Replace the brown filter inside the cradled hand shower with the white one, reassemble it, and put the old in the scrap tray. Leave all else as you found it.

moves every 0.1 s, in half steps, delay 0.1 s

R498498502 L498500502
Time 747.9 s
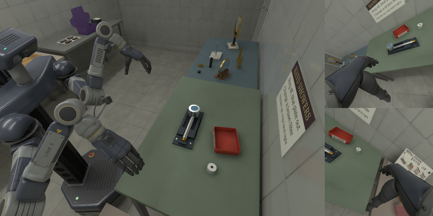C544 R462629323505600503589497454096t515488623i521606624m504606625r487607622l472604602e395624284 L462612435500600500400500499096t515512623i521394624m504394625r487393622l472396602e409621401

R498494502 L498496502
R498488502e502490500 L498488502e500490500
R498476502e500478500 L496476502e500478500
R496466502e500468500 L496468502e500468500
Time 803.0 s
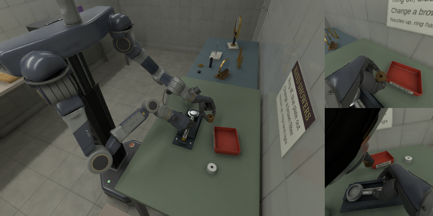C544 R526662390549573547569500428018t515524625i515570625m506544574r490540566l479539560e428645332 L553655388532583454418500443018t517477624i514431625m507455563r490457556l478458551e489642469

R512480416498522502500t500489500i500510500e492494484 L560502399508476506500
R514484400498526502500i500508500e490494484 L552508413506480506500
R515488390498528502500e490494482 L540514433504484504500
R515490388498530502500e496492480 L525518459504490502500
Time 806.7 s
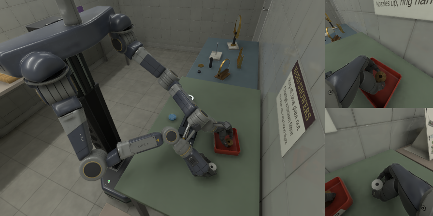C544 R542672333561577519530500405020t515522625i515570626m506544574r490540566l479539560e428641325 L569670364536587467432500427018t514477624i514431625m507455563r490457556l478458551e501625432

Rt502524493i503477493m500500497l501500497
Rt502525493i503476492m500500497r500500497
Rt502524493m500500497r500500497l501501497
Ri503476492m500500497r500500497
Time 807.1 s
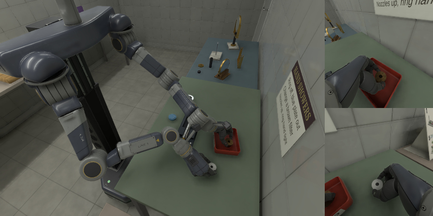C544 R542672333561577519530500405018t515524624i515569625m506544570r490540562l479539556e428641325 L569670364536587467432500427018t514477624i514431625m507455563r490457556l478458551e501625432

R500494502m500500497r500500497l500500498e506492494 Lt501487497i502513497
R500488502m500500497r500501497l500500498e508492492 Lt499500500i500501500
R498474508e508492494 Lt500501500i500498500
R494458520m500500497r500501498l500501498e512492496 Lt500502500i500497500
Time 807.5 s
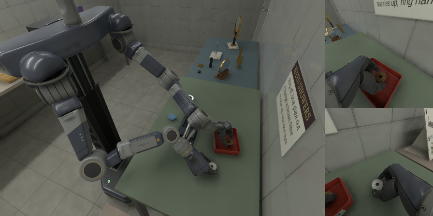C544 R542671333561577519530500405018t515524624i514569625m506544566r490541559l479540553e429640324 L569671364536587467432500427021t514479624i514430626m507455563r490457556l478458551e501625432

R495446538500498500500e520490498 L498492502t500503500i500497500
R493442556500496500500e526490501 L498482502t500507500i500493500m500501503r500501502l500501501
R492450578500490500500m500501499r499501499l500501499e528492505 L500466504t501508500i501491500m500501506r500504504l501502505
R490464596500482500500e526494509 L498448504r500501505l500501503
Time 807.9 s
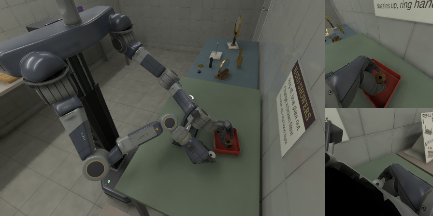C544 R541659342561577520532500405018t515524624i514569625m506544564r490541557l479541552e432639324 L569668364536587467432500427028t514483625i514424626m507456564r490458557l478458551e501624433

R489478608500478500500e524496515 L494438512502508502500m500500506r500501503l501502506
R487490614500474500500r500501499e524498519 L487438528504522504500t500501500m500500506r500500502
R487498618500472500500e524500519 L479452555508538506500t500506500i500493500r500500502
R487500620500470500500e529498521 L470470579512556508500t500511500i500489500r500500502l500500502e505532616
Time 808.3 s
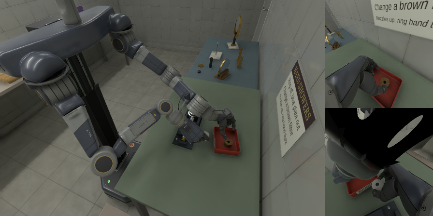C544 R539656366556577531548500412019t515524624i514569625m506545563r490542556l478542551e437638327 L567656368530589465424500435035t515488624i515419626m507457573r490459561l479461558e504624438

R489500620500470500500e533494523 L460486595516570510500r500500502e489536636
R489500620500470500500e537490527 L455494603518580508500r500500502e469534641
R489500614500472500500e537490529 L451496607520584506500r500500502e457526635
R489502604500474500500e535490529 L451496605522584501500r500500502e451514623
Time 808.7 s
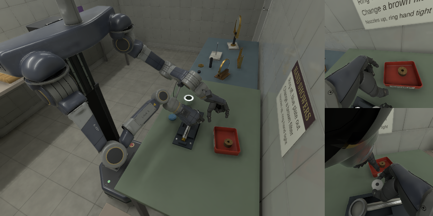C544 R536656393547577542567500425019t515524624i514569625m506545563r490543556l478542551e445637332 L558653389506594467401501483051t515498624i515408626m507456574r490459564l478461559e501632466

R490508584500478500500e527492525 L451498605522584497500e449502613
R493512560502484500500e516496520 L447500605522586495500e447494605
R495512536502490500500 L447500605522586491500e444486597
R496508516 L449498605520586490500
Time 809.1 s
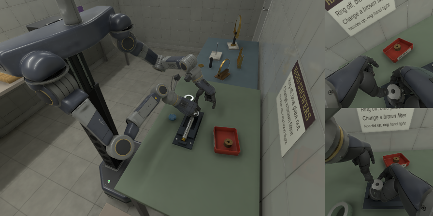C544 R535658411541577549577500436019t515524624i514569625m506545563r490543556l478542551e450635338 L546653413493598484411501545051t515498625i515408626m507456574r490459566l478461559e489633492

R496506502 L449502603516580488500
R498502498 L450510599512570488500
L456520589510554490500
L466526571506534494500
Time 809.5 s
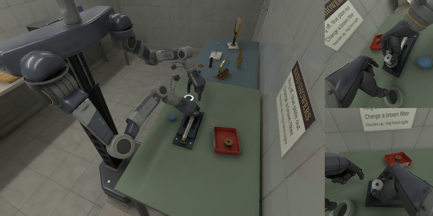C544 R534659412540577549577500437019t515524624i514569625m506545563r490543556l478542551e451636339 L536655435498600498449501586051t515498624i515408626m507456574r490459566l478461559e475630508

L475526551504518496500e456502517
Rt501525493r500501500 L485522530
L492514514502502500500
hold
